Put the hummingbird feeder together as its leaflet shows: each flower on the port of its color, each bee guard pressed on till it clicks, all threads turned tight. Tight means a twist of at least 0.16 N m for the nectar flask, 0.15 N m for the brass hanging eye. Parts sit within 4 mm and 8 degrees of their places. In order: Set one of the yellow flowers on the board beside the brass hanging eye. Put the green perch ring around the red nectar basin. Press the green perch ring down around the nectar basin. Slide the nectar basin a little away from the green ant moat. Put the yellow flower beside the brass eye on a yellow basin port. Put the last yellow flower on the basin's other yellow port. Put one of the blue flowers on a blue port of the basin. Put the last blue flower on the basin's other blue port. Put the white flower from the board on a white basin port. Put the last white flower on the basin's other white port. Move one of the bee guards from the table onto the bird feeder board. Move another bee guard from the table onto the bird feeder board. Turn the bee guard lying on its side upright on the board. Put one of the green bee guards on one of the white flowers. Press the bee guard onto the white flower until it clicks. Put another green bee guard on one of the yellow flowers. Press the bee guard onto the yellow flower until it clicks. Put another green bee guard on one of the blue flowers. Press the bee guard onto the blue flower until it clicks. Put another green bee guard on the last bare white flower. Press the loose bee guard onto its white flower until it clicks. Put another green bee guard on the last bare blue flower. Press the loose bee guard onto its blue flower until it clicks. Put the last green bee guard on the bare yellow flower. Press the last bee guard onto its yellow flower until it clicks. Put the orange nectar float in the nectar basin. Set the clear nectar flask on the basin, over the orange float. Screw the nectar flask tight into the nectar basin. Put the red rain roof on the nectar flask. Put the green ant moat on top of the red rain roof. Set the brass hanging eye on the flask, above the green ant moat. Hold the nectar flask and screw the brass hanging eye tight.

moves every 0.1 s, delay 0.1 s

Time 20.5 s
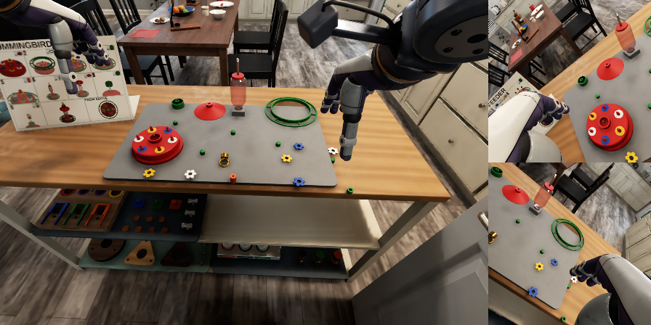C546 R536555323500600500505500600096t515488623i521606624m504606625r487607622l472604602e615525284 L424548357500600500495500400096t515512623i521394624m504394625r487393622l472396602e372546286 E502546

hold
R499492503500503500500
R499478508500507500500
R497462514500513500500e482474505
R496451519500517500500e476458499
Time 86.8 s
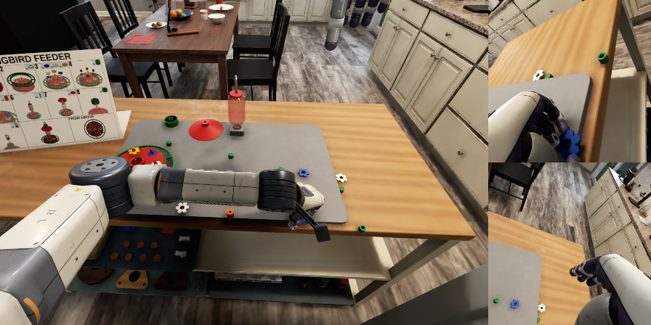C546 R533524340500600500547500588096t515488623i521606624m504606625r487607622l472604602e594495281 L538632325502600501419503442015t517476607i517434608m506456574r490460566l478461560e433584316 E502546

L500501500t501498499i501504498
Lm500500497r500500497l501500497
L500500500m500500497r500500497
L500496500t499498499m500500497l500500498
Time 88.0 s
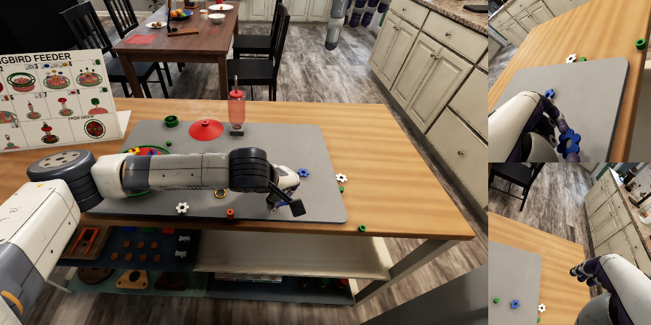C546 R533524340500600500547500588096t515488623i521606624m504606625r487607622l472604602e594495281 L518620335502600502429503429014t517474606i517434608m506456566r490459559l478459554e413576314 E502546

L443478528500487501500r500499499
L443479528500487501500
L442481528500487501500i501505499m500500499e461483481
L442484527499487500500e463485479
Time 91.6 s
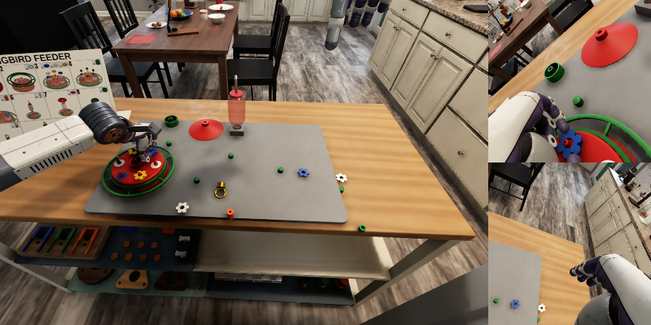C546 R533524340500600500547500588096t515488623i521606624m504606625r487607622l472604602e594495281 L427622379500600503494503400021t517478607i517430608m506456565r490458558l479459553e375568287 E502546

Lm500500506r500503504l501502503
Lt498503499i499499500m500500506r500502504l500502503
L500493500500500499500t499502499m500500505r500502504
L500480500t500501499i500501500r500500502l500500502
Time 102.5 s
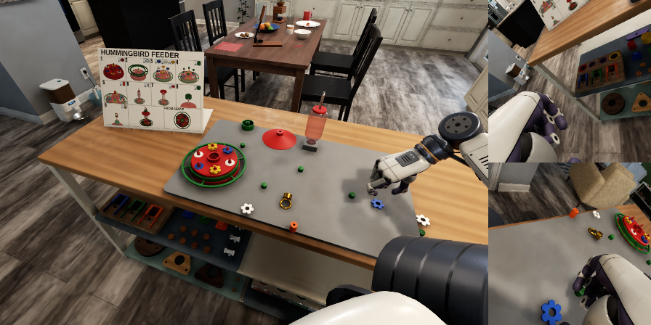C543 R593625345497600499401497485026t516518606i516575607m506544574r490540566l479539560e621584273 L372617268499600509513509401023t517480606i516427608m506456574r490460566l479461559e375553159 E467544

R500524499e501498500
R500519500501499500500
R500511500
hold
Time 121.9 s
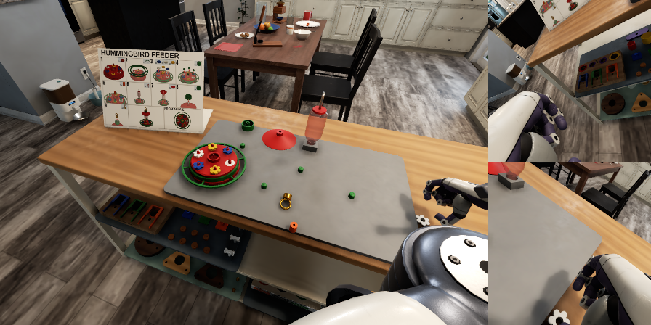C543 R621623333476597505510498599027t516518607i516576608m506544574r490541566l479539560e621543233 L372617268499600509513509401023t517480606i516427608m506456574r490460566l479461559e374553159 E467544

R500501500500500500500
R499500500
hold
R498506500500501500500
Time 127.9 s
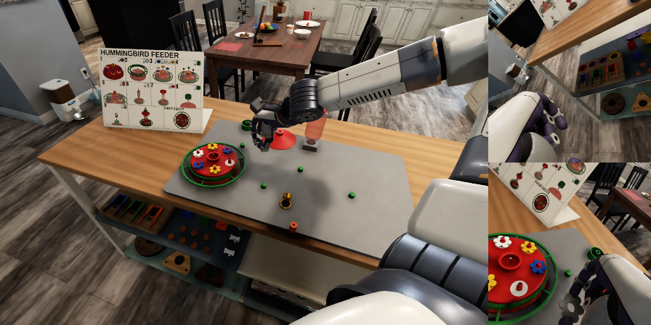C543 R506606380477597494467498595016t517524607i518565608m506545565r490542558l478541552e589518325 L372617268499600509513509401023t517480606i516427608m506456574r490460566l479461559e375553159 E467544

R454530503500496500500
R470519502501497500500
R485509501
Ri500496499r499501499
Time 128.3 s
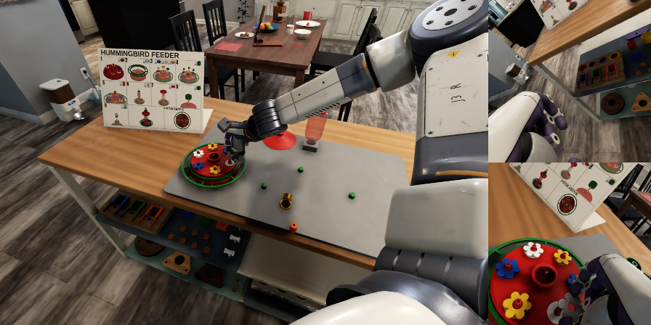C544 R488618380477597492462498592016t517524607i518565608m506545565r490542558l478541552e573524337 L373617268499600509513509401023t517480606i516427608m506456574r490460566l479461559e375553159 E467544

Rt500500499i500497499r499500500
Rm500500502r500500501l501499501
Rm500499502r500499502l501499502
Rm500499502
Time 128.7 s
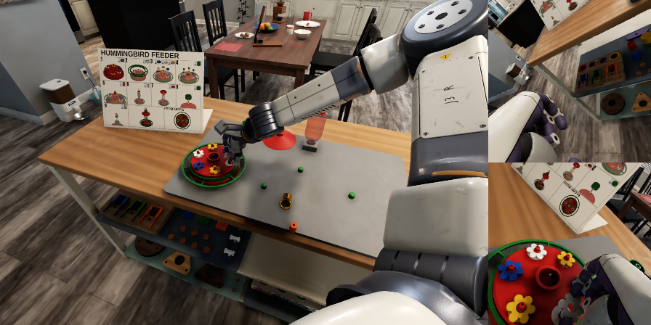C543 R487618381477597493462497592016t517524607i517565608m506545565r490542558l478541552e572525338 L372617268499600509513509401023t517480606i516427608m506456574r490460566l479461559e374553159 E467544

R500500499500494500500
R499502499500487500500
R499505500500486500500
R500509500500491500500
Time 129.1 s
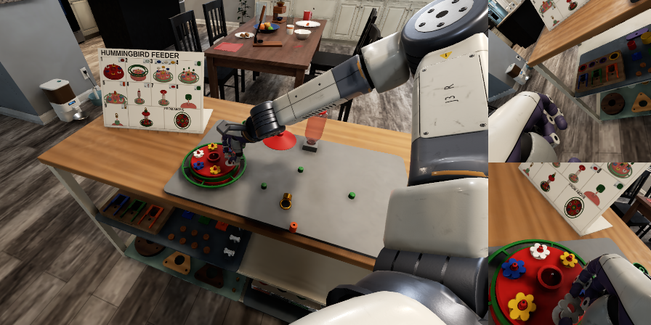C543 R487619380478597491452497588016t517523606i517565608m506544567r490541560l479540554e570523338 L372617268499600509513509401023t517480606i516427608m506456574r490460566l479461559e374553159 E467544

R500512500500496500500
R500514500
R500510501
R500505500
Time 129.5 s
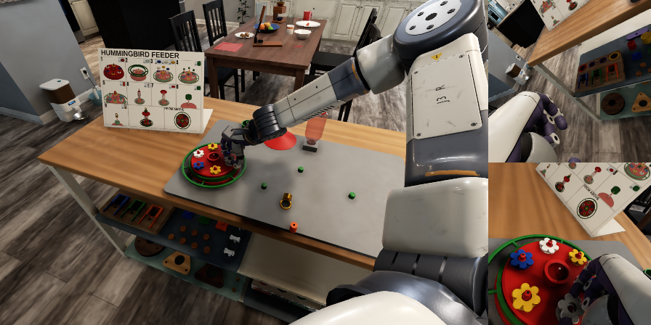C543 R487622380478597490447497585016t517523606i517565608m506544567r490541560l479540554e570525339 L372617268499600509513509401023t517480606i516427608m506456574r490460566l479461559e375553159 E467544

hold
R500501500
hold
Ri500499499m500500501r500500501
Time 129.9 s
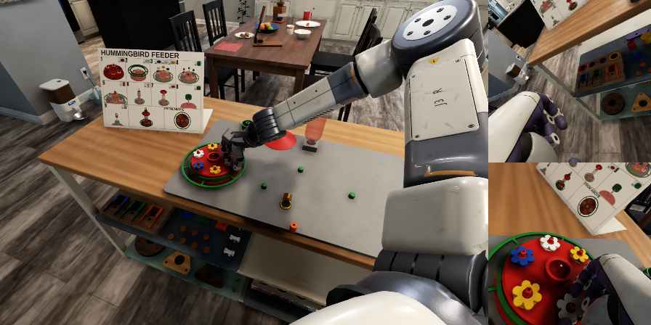C543 R487624380478597490448497585016t517523606i517565608m506544567r490541560l479540554e570527339 L372617268499600509513509401023t517480606i516427608m506456574r490460566l479461559e375553159 E467544

Rt500501500i500499500m500500501r500500501
Rt500498500i500502500m500500499r500500499
Rt500496500i500504500m500500499r500500499
Rt498494501i499508500m500500501r500499500
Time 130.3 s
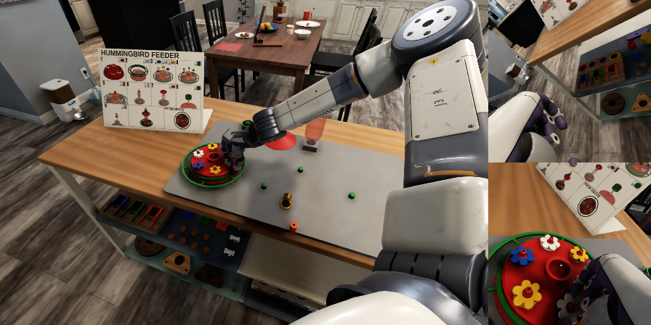C543 R487624380478597490448497585016t517523607i517565608m506544568r490541560l479540554e570527339 L372617268499600509513509401023t517480606i516427608m506456574r490460566l479461559e375553159 E467544

Rt499497500i499508500m500500504r500499503l500500502
Rt500501500i499505500m500500505r500499505
Rm500500505
R500497500r500500502l500500502
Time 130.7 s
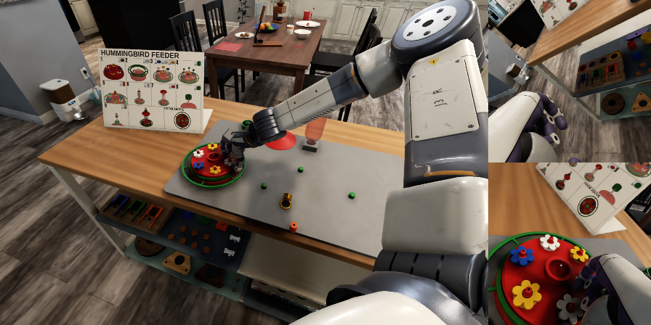C543 R487624380478597490448497585025t516519607i516574608m506543570r490540562l478540556e570527339 L372617268499600509513509401023t517480606i516427608m506456574r490460566l479461559e375553159 E467544

R500487500m500500502r500500502
R500477500l500500502
R499471500m500500501
R500474500
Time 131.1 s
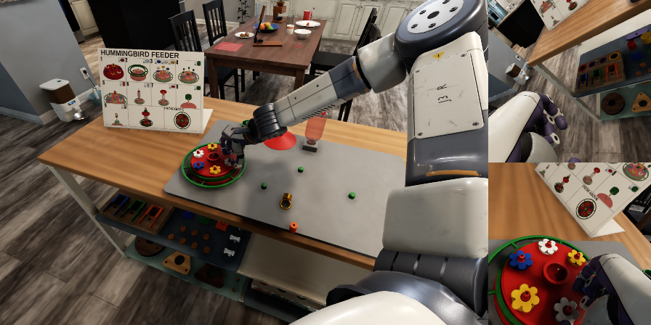C544 R487620380478597490448497585023t517520607i516574608m506543574r490540565l478540558e570523338 L372617268499600509513509401023t517480606i516427608m506456574r490460566l479461559e375553159 E467544

R500484500l500499501
hold
hold
Rl501500501
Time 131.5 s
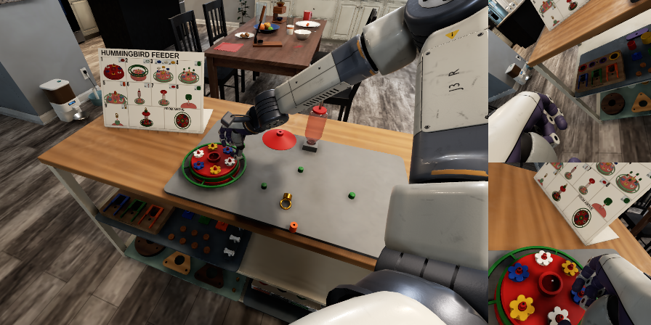C543 R487613380478597490448497585023t517521607i516574608m506543574r490540566l478539559e568515335 L372617268499600509513509401023t517480606i516427608m506456574r490460566l479461559e375553159 E467544

hold
hold
Rt500497505i499504507
Rt502488514i498515515
Rt501476517i499526515
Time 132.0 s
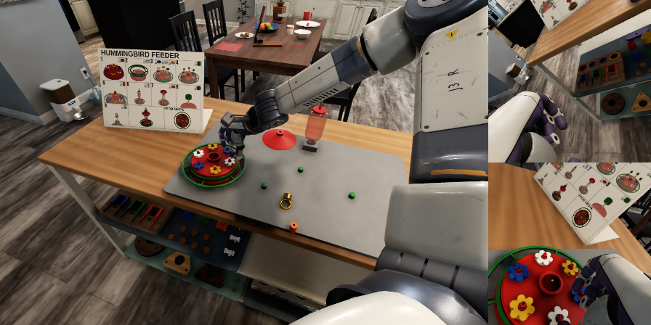C543 R487613380478597490448497585026t517519610i516576612m506543574r490540566l479539560e567515335 L372617268499600509513509401023t517480606i516427608m506456574r490460566l479461559e375553159 E467544

Rt498473511i500525508
Rt499479503
Rt498490499i501506499
Rt499496499
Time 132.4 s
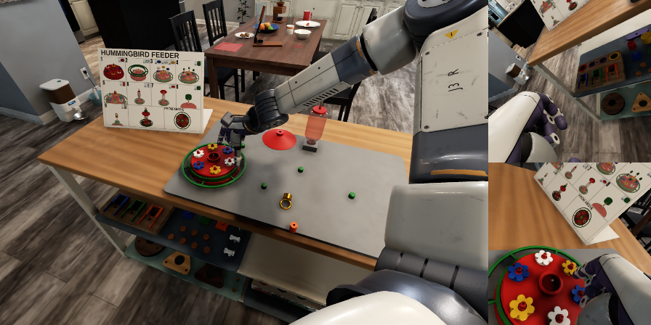C543 R487613380478597490448497585069t517490624i515605624m506543574r490540566l479539560e567515335 L372617268499600509513509401023t517480606i516427608m506456574r490460566l479461559e375553159 E467544

hold
R504499498t499508501i500492502
R518498492499503501500t499512501i499489502
R534497486499507501500t499512501i499488501
R550496479500510502500t500511500i500488500
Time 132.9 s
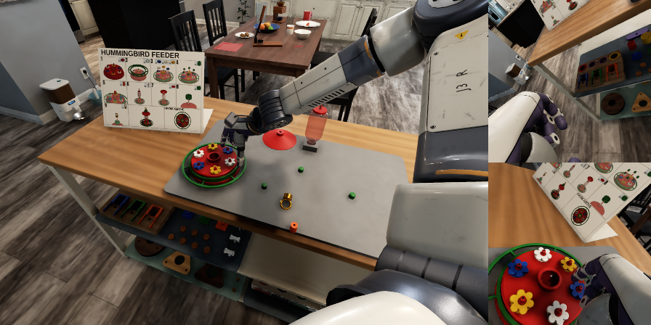C544 R491612378478597490450498586057t515498625i515596626m506543574r490540566l479539560e571515334 L373617268499600509513509401023t517480606i516427608m506456574r490460566l479461559e375553159 E467544

R557496476500511502500t500511500i500490500e568520467
R555498475499510502500t500512500i500489500e563519462
R550499477499510501500t500512500i500489500e546506462
R547500478499509501500t500511500i500489500e532493462
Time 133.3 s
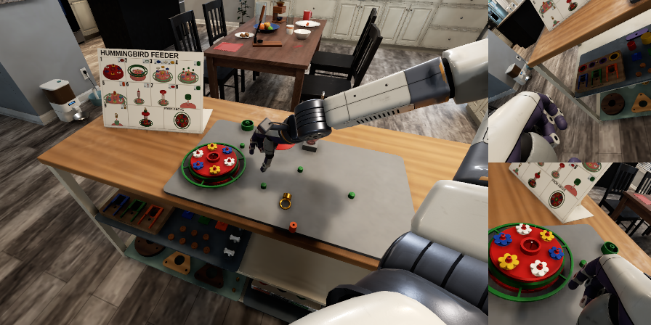C543 R511611370473596493462496593037t515511625i515583626m506543574r490540566l479539560e595523322 L372617268499600509513509401023t517480606i516427608m506456574r490460566l479461559e374553159 E467544

R549501478499510501500t500509500i500488500e525483460
R553501477499510501500t500509500i500494500e522481456
R558501475499511501500t500504500i500494500e521480451
R561501474499512501500t500503500
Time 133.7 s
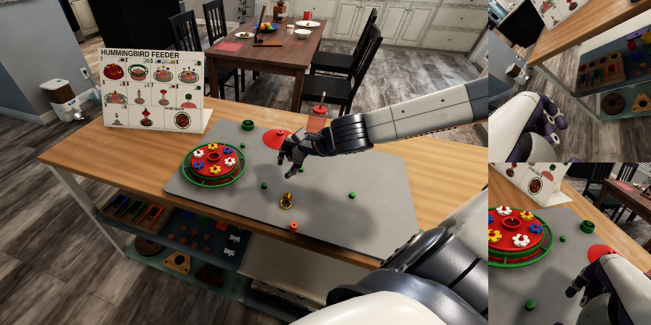C543 R530611361471596496475496597020t515522625i515571626m506543574r490540566l479539560e608519307 L372617268499600509513509401023t517480606i516427608m506456574r490460566l479461559e375553159 E467544

R562502473499512501500i500496499
R561503473499512501500t501506498i501492498m500500498r500500498l500500498
R562504473499512501500t500502500i500499500m500501500r500500501l500499500
R562505473499512501500m500500501r500500501
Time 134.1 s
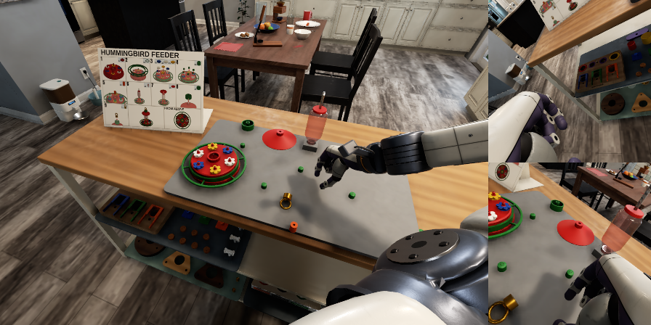C543 R553612351468595500491496599013t515526624i516565625m506543573r490540565l479539559e615514285 L372617268499600509513509401023t517480606i516427608m506456574r490460566l479461559e375553159 E467544

R562506473499512501500m500500501r500500501l500500501
R561506473499512501500
R561506473499512502500
R561506473499512502500
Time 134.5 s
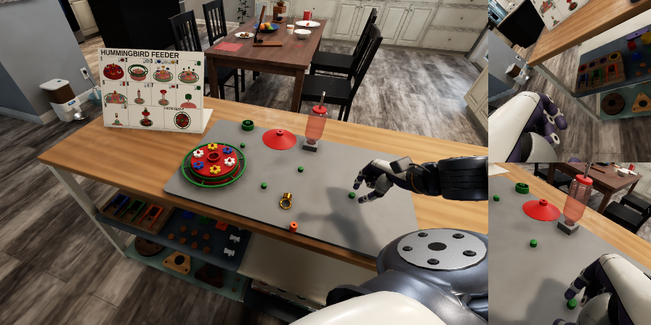C543 R577614340467594505507497600015t515525625i515567626m506543574r490540566l479539560e618513262 L372617268499600509513509401023t517480606i516427608m506456574r490460566l479461559e375553159 E467544

R561507473499512502500
R556507475499511501500
R546506480499509501500
R537505484499507501500
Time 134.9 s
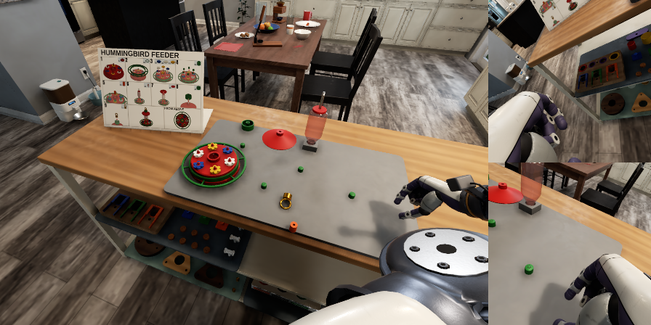C543 R601616329465593510524498597015t515525625i515567626m506543574r490540566l478539560e616514244 L372617268499600509513509401023t517480606i516427608m506456574r490460566l479461559e375553159 E467544

R531505487499506501500e496494498
R531506486499507500500e496491504
R535507485499508500500
R531506487500506500500
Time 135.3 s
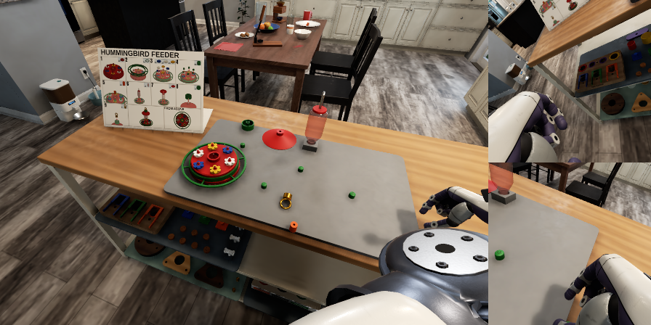C543 R612618324465593512531500595015t515525625i515567626m506543574r490540566l478539560e615512244 L372617268499600509513509401023t517480606i516427608m506456574r490460566l479461559e375553159 E467544

R519504492500503501500
hold
hold
hold
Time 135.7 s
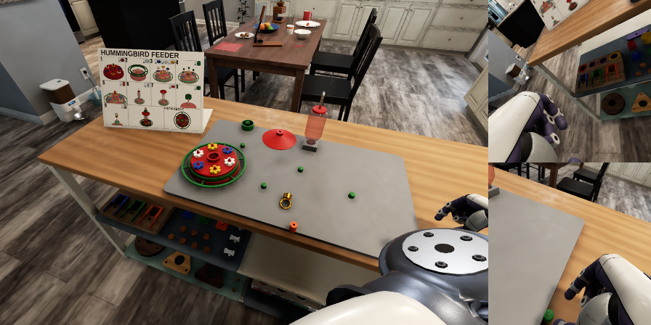C543 R618620321464593513535500594015t515525625i515567626m506543574r490540566l478539560e615512244 L372617268499600509513509401023t517480606i516427608m506456574r490460566l479461559e375553159 E467544

R495510503
R491519505
R490526505
R493524504
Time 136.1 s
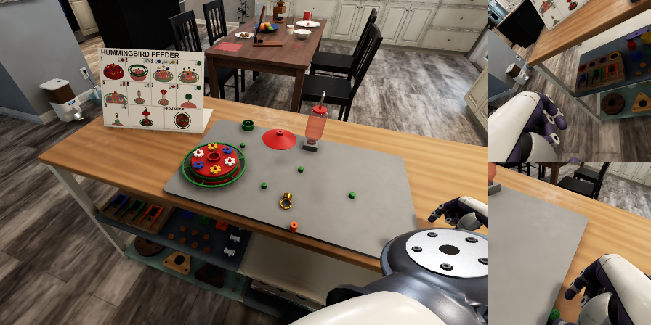C543 R616624323464593513535500594015t515525625i515567626m506543574r490540566l478539560e617516243 L372617268499600509513509401023t517480606i516427608m506456574r490460566l479461559e375553159 E467544

R496521502
R497516501
R498509500
R499504500
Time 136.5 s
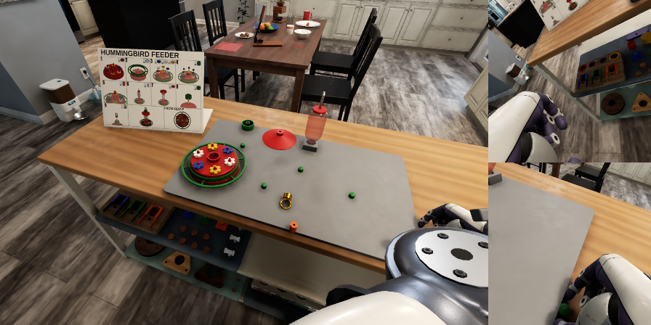C543 R614632323464592513535500594015t515525625i515567626m506543574r490540566l478539560e620525242 L372617268499600509513509401023t517480606i516427608m506456574r490460566l479461559e375553159 E467544

hold
hold
Rt500506500i500494500
hold
Rt499507500i500494500
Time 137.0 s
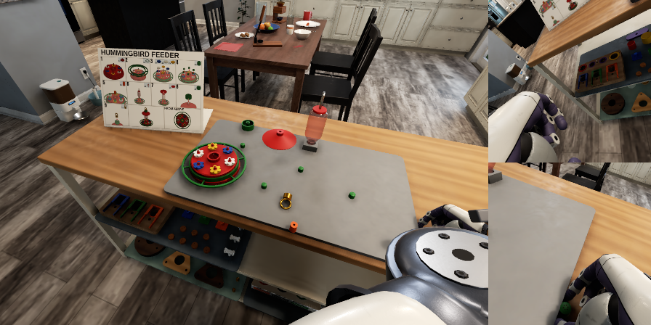C543 R614632323465593513535500594010t516528625i515564626m506543574r490540566l478539560e621526242 L372617268499600509513509401023t517480606i516427608m506456574r490460566l479461559e375553159 E467544

Rt500506500i501494500
Rt499506500i501494500
Rt499503499i500498499
Rt500507498i501494498m500500499r500500499l500500499
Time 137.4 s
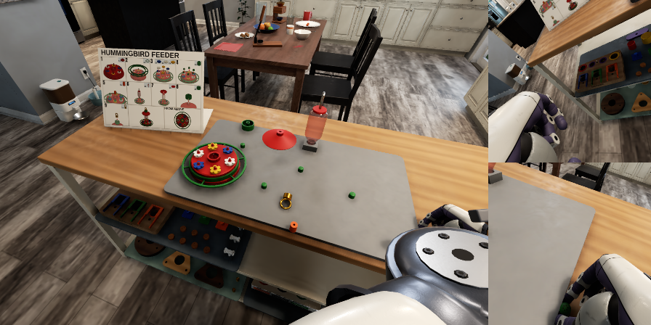C543 R614632323465593513535500594006t516531626i516560626m506543574r490540566l478539560e621526242 L373617268499600509513509401023t517480606i516427608m506456574r490460566l479461559e375553159 E467544

Rt500512496i501490496m500500497r500500497l501500497
Rt500514495i502488496
Rm500500497r500500497
R501499500t500513496i502488496m500500497r500500497l501500498
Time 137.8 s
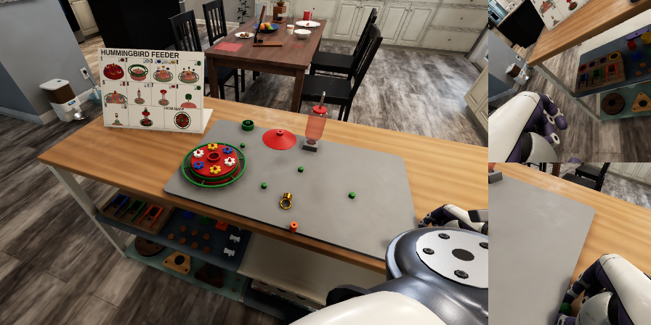C543 R614632323465593513535500594004t516532624i516559625m507544572r490540563l479539557e621526242 L372617268499600509513509401023t517480606i516427608m506456574r490460566l479461559e375553159 E467544

R503495499m500500497l501500498
R504488499m500500497r500500497l500500498
R503481499t502512497m500500497r500500497l500500498
R496477507500497500500
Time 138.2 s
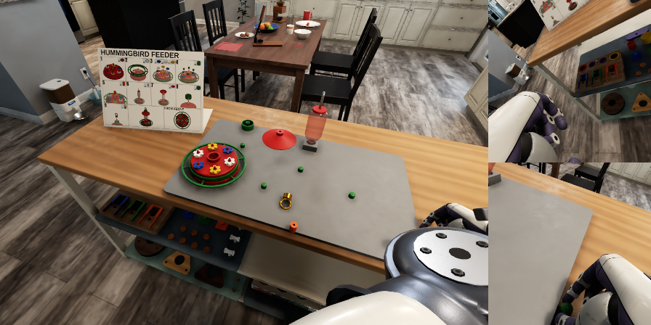C543 R615628323465593513535500594004t515533624i516559625m507544568r490540560l479539554e619521242 L372617268499600509513509401023t517480606i516427608m506456574r490460566l479461559e374553159 E467544

R485478519500491500500m500500497r500501497l500501498
R473485533500485500500
R466494542500482500500m500500497l500501498
R466502542500483500500
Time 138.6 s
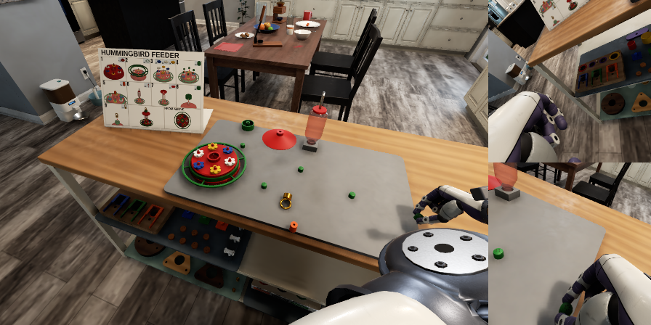C543 R609622331463593508522500598004t516533624i516559625m507544565r490541557l479540552e618514251 L372617268499600509513509401023t517480606i516427608m506456574r490460566l479461559e375553159 E467544

R471507535500485500500m500501498r499501499l500501499
R479508524500489500500
hold
R497501503r500502499
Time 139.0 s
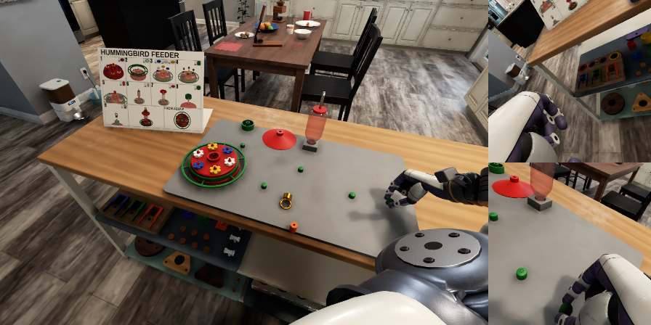C544 R599624343463593501504501600004t516533624i516559625m507545563r490541556l478541551e619515268 L372617268499600509513509401023t517480606i516427608m506456574r490460566l479461559e375553159 E467544

hold
hold
R501507500
R501514500
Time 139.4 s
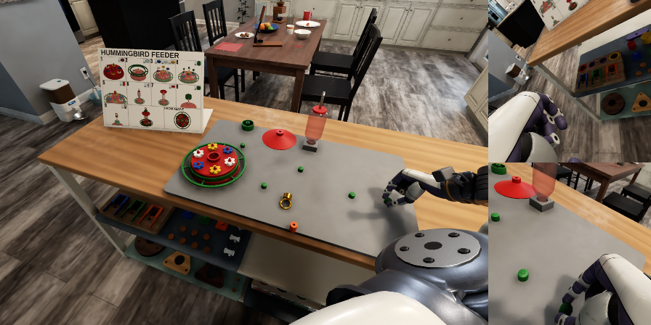C543 R598625344463593501504500600004t516533624i516559625m507545563r490543556l478541551e619516269 L372617268499600509513509401023t517480606i516427608m506456574r490460566l479461559e375553159 E467544

R500513500
hold
hold
hold
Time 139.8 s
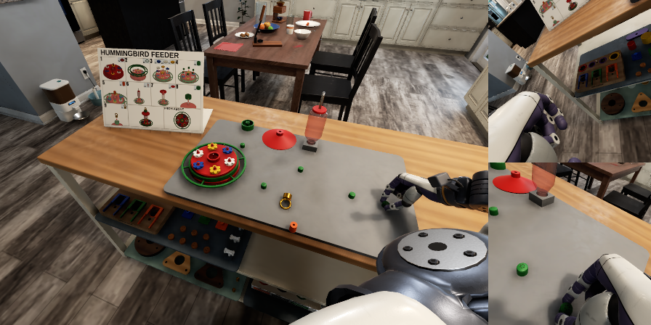C543 R598628344463593501504500600004t516533624i516559625m507545563r490543556l478541551e621520269 L372617268499600509513509401023t517480606i516427608m506456574r490460566l479461559e374553159 E467544

hold
Rt501509497i501491497
Rt500503499i500497499
Rt500499500i500501500
Rt500497500i500503500
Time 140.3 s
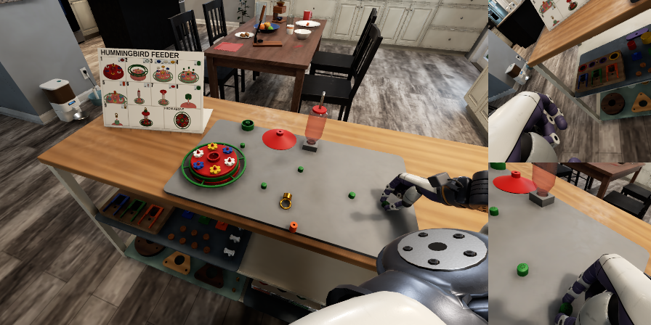C543 R598628344463593501504500600005t515532624i516560626m507545563r490543556l478541551e621520269 L372617268499600509513509401023t517480606i516427608m506456574r490460566l479461559e375553159 E467544

Rt500495500i500505500
Rt500492500i500508500m500499505r500498504l500499502
Rt500495500m500499504r500499504l501498505
Rt500498500i500503500m500499508r500498507l500499504
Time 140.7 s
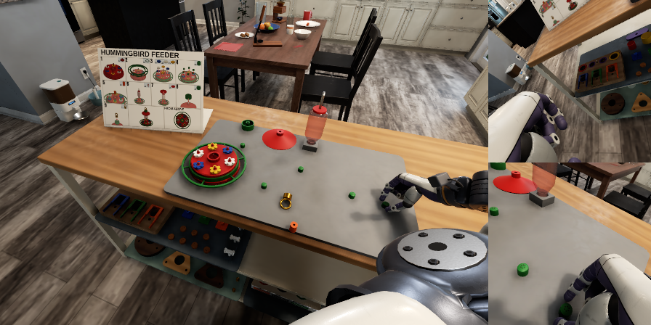C543 R598628344463593501504500600016t515525624i516568626m507544566r490541559l478540553e621520269 L372617268499600509513509401023t517480606i516427608m506456574r490460566l479461559e375553159 E467544

Rm499500506
Rm499500506r500500503l500500502
R500498500m500500502r500500502
R500487500m500500502r500500502
